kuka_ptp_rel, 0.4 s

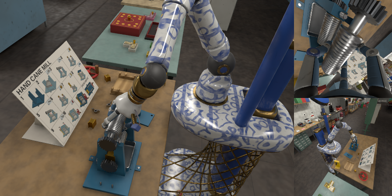R joints -9 31 56 115 -69 53 105, 420 329 216, 48 1 -88, 88 0 48, 56, tips 0 -39 152, 28 21 150, -27 21 150. Torso joints 574. Base. Camera 247 861 807, 9 -76 -65, -98 -19 8

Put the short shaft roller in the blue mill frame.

PTP_REL {A1 -2.88, A2 3.19, A3 -3.61, A4 1.05, A5 -4.51, A6 -1.64, A7 4.46}
GRIP(40.5)
